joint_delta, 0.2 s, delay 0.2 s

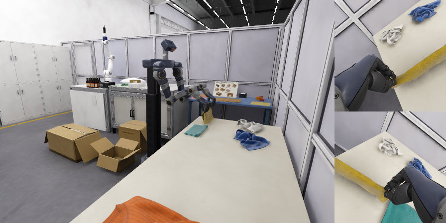R joints -56 29 63 103 -9 -80 -16, 511 -114 935, 1 14 -99, 100 9 3, 1, tips 16 34 125, 22 50 126, 4 51 124, -12 47 122, -28 49 109. L joints 7 18 -19 103 6 -81 13, 511 104 935, 1 -14 -99, -100 8 -3, 0, tips 16 -36 125, 22 -51 126, 4 -50 123, -12 -47 122, -28 -49 109. Torso joints 640. Base. Camera 937 -1700 1346, -44 86 -25, 89 46 1

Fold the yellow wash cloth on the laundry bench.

R491502495531486467514499t504540479i496477488m501491495r500500500l500500500 L500506502525507464498500t504461480i496524488m501506497r500500500l500499500 B500500500
